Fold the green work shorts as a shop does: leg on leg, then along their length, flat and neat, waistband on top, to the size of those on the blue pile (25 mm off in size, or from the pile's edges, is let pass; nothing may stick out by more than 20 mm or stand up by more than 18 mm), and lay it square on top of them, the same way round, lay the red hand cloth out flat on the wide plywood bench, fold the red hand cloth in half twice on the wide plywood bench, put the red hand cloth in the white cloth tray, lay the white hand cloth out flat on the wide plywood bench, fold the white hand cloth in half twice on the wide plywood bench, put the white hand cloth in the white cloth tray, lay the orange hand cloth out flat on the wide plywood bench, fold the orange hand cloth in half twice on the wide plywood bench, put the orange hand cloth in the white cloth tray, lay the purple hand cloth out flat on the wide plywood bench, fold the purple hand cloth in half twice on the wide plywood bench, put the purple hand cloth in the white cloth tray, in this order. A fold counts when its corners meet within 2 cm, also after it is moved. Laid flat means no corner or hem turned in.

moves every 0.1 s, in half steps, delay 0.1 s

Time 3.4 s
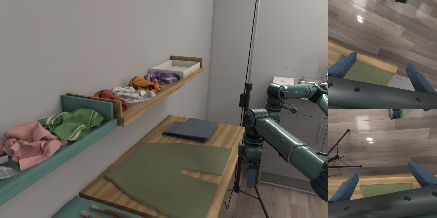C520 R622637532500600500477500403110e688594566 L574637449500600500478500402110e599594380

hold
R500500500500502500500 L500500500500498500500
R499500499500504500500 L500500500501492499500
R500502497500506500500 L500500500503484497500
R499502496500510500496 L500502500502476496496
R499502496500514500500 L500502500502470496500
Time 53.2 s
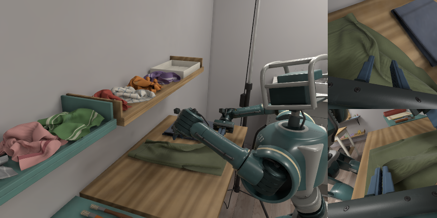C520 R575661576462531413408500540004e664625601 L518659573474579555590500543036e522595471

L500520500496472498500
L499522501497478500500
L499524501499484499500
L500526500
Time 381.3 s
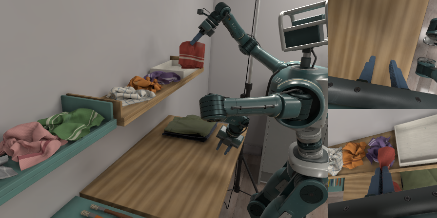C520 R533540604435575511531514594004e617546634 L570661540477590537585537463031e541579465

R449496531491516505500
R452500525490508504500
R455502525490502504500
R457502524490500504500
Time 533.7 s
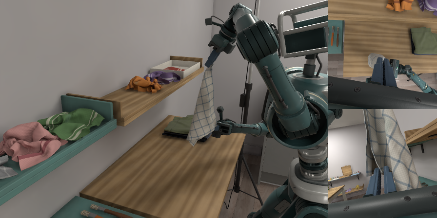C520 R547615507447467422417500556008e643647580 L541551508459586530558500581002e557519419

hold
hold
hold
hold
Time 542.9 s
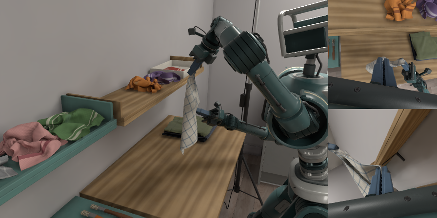C520 R535606542413459474454554570002e653652569 L525560512458583537565500576002e549526418

R498494530480516491500 L486516502
R498494530480516491500 L487518501501502501500
R498496530482516490500 L489518502501502501500
R499494528482514490500 L487518501503502503500
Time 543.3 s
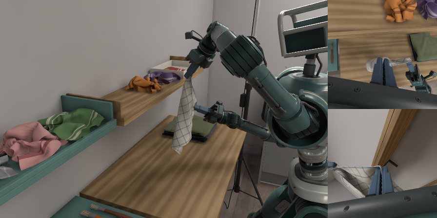C520 R534605548407463491467567566002e654653565 L522564512457582539567499574002e547528417

R499494525480514491500 L489518500503504503500
R499494523480516491500 L492518500
R501496521482516490500 L492520500501502501500
R501496521482516490500 L492520500503502503500
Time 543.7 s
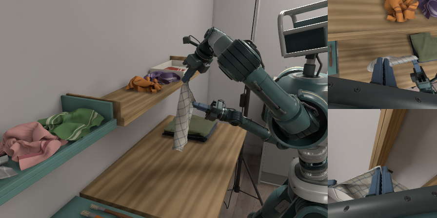C520 R534604554405470506479578559002e653654561 L519568513457580541568499573002e545530416

R498496518480516491500 L492518500503504503500
R497496517480516491500 L493520498503504503500
R499498517482516490500 L493520498503502503500
R499498517481516488500 L494520500503502503500
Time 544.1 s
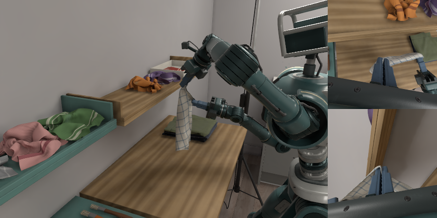C520 R534603558405479521492587549002e649656555 L518572512456578544570499571002e544533414

R499498517481516488500e469506458 L494520500503502503500
R501496516480516491500 L493522498504502504500
R501496516480516491500 L493524496504504504500e500508489
R501498516482516490500e463498478 L494524497504504504500
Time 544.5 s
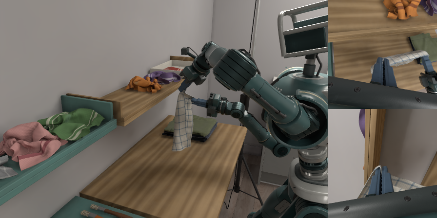C520 R534602561407491534504593536002e642657547 L517577513455576547572499569002e543535412

R499498517482516490500e459494494 L494522497
R499496517482518490500e456492500 L493524496501502504500
R501496516481518488500e452492504 L495526494503502506500
R502498517479518489500e452490504 L495526494504502504500
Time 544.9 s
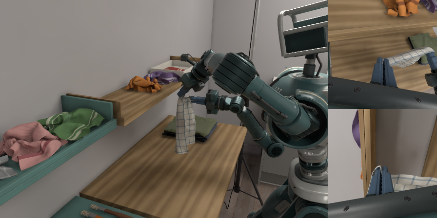C520 R534601563411504545515597521002e634656544 L516583513455573551574499567002e542537410

R502498517480518491500e452488504 L495526494503502503500
R502498517482518490500e449484507 L493528493501502504500
R502496517482520490500e447482505 L492530491501502504500
R504496516480520491500e448480494 L493530490501500504500
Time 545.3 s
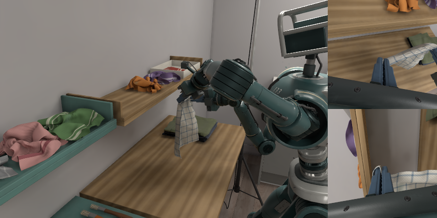C520 R534601565417517553524597506002e623653545 L515589513454570555576498565002e540541409

R504498516480520491500e452480496 L493530490501500504500
R505498517482518490500e455478504 L493528490
R505496517488516493500e465482503 L493522490498498504500
R504498516493514496500 L495514489498498504500
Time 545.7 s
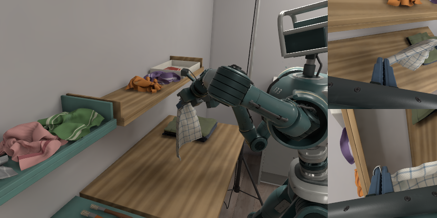C520 R534600565424531558531595490002e613649545 L515595513454567558577498563002e539544408

R504498516496510498500 L493508487
R504498516
hold
hold
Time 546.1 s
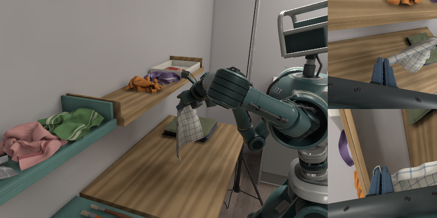C520 R534600565426533558532594487002e609647544 L515596513454566559578498563002e538546407

hold
hold
hold
hold
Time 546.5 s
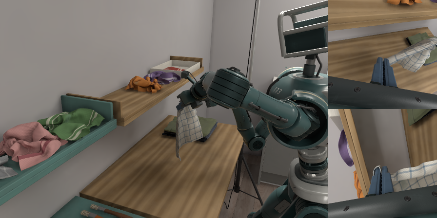C520 R534600565426534558532594487002e610647544 L515596513454566559578498563002e538546407

hold
hold
hold
hold
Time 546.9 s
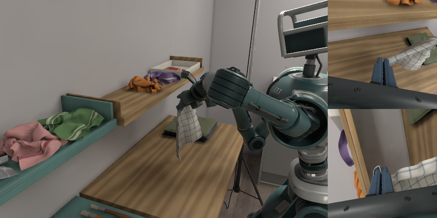C520 R534600565426534558532594487002e610647543 L515596513454566559578498563002e538546407

hold
hold
hold
hold
hold
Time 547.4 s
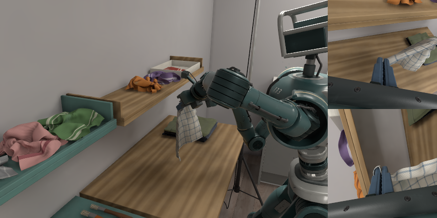C520 R534600565426534558532594487002e610647543 L515596513454566559578498563002e538546407

hold
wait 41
R504498516504504499500
R502498514509500495500
R501498513516496488500
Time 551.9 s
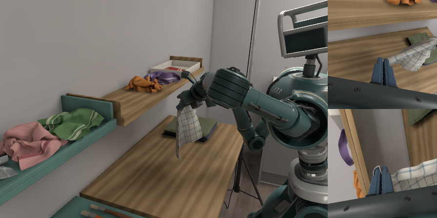C520 R534600565426533558533594489002e610647544 L515596513454566559578498563002e538546407

R501498510522492485500
R501500510525490482500
R501498510526488481500
R500498508526488481500
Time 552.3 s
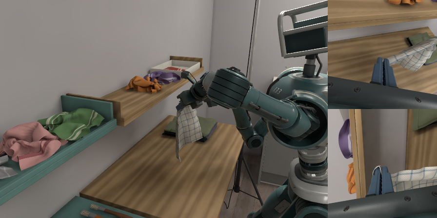C520 R534600565425534556545589507002e609647549 L515596513453566559578499563002e538546407

R500498508528486480500
R500498508527486483500
R501498507529486484500
R501498507529486484500
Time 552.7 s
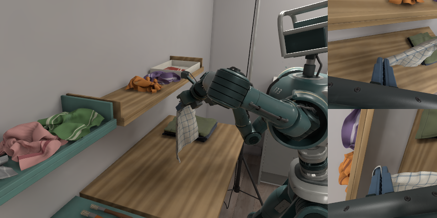C520 R533600565423534554555578530002e609646556 L514596512453567558577499563002e538546407

R501496507529484484500
R500496506529484484500
R500498506529484484500
R500498506529484484500
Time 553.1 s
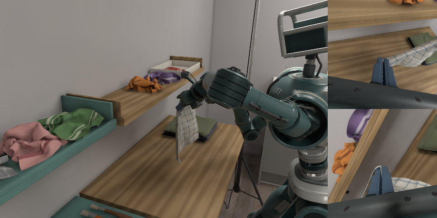C520 R534599565420532551558562552002e610644564 L514596512453567558577499564002e539546407

R500498506530484485500
R500498506529484484500
R500498506529482484500
R501498504529482484500
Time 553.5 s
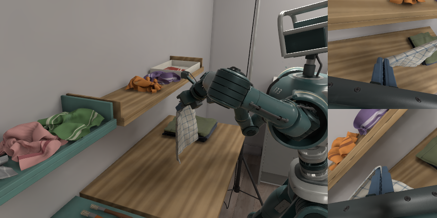C520 R534599566418532547557541571002e611641572 L514597512453567558577499564002e539546407

R501498504529482484500
R500498503529482484500
R498498504529484484500e506484530
R498500504529484484500
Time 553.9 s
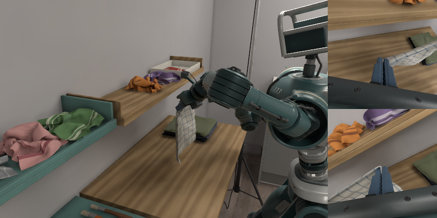C520 R534599566416533543550518585002e613638580 L514596512453567557577500564002e539546407

R500500503529482484500
R503498503530482485500
R503498503531484490500
R500498503530484491500
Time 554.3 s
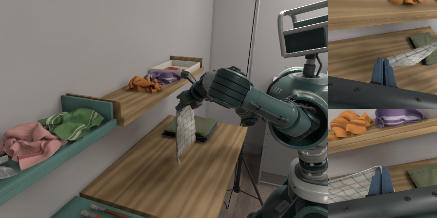C520 R534599567414533540539492592002e614633587 L514597512453567557577500564002e539545407

R500498503530482491500
R501500504530482491500e520484528
R501500504531484490500
R500498503531484490500e516472534
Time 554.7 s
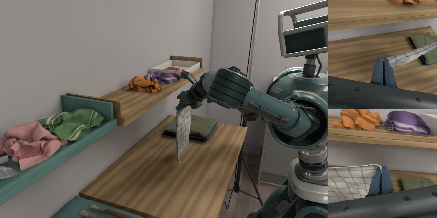C520 R534599567412530536526468591002e618629594 L514597512453567557577500564002e539546407

R500498503530484491500e520454547
R500500503530484491500e521450549
R503500503531482490500e522442547
R503498503530482491500e522434547
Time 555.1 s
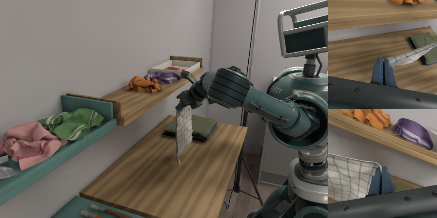C520 R534599568410529532512445583002e622621602 L514596512453567557577500564002e539545407

R501498504530484491500e521432543
R501500504531484490500e520440533
R501502504531484490500e520446528
R501502504530482491500e523444525
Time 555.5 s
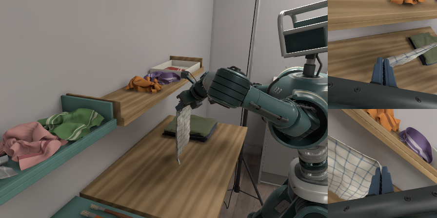C520 R535599569408528527497426568002e627607611 L514596512453567557577500564002e539545407

R501500504530482491500e523444522
R503500506531484490500e521444519
R503500506531484490500e521448516
R503500506531484490500e518440513
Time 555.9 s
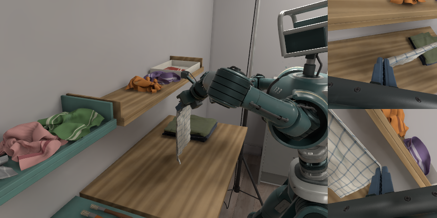C520 R535599570407529522484413547002e631594616 L514596512453567557577500564002e539545407

R501502504530484491500e517422512
R501500504530484491500e514406506 Le501496499
R503500509527486491500e511408498
R503502509520490492500e509432495
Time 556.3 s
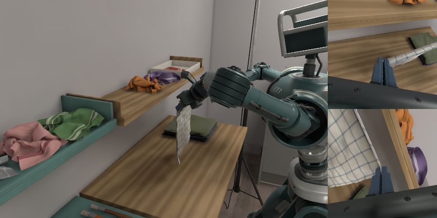C520 R536600570406531517473407524002e635578618 L514597512453567557577500564002e539545407

R501502507514494495500e507454496
hold
hold
hold
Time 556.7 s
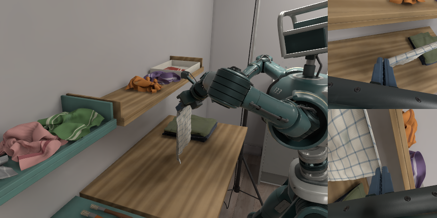C520 R536600571407533515469406514002e636567617 L514597512453567558577499564002e539545407

hold
hold
hold
hold
R494506505 L493506498
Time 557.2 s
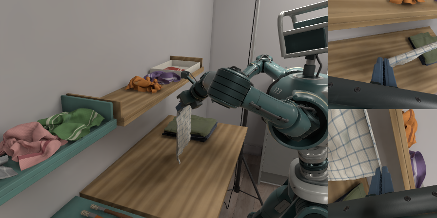C520 R536600571407533515469406514002e636567617 L514596512453567558577499564002e539545407

R487512507e487492498 L486512502501500501500
R477522508e476488495 L474522508504502504500
R469528510500500500500e472500493 L464530512505502506500
R464534512e475506496 L460534516507502507500
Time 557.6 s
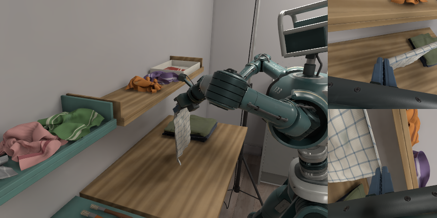C520 R532603572407533515469406514002e634566617 L510600514452565560578500563002e537547408

R461534514e470512495 L458534517507502507500
R458532514500500500500 L454532518508500509500
R456530517 L450530520510500507500
R451528521 L447528522510500507500
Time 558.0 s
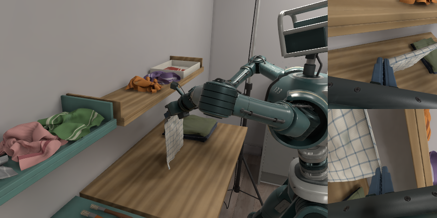C520 R524610576407533515469406514002e628568616 L501607518449558563578500562002e533554410

R451526521 L445528524510500507500
R460526516 L454526518510500507500
R477528508499500499500 L471526510508500506500
R507528496499500496500 L504526496501500501500e497516500
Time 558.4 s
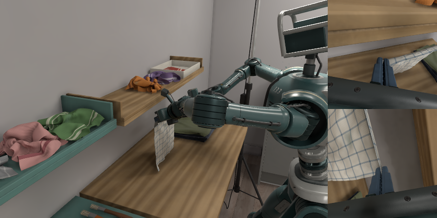C520 R514616580407533514469406514002e622571614 L491613522447551567579500562002e529563414

R536528483497500494500 L534528484493500496500
R549526479496500493500 L546524479489500491500
R550526478496500490500 L547526478488500490500
R547526478496500490500 L546526479486500491500
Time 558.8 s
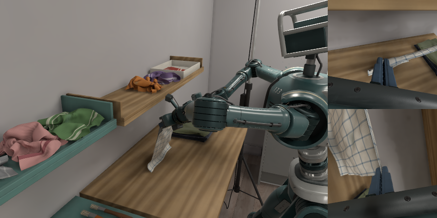C520 R522622576409538513464408516002e623573615 L498619519449557565579500562002e529565413

R547526480496500490500 L545526480488500493500e503490500
R544530483496500490500 L543530482490500493500e501496499
R540534482497500491500 L542534483493500493500e500502500
R540540482496502493500 L539538483492500494500e497510500
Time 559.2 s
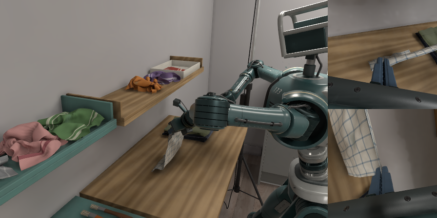C520 R532628572412545512457412519002e627575616 L508625515453565560579500562002e530564412

R540542482496500493500 L539540483492500494500e496514501
R539542483497500491500 L539542483492500494500
R537542484497500491500 L537542481492500494500
R537544481496500493500 L536542483492500494500
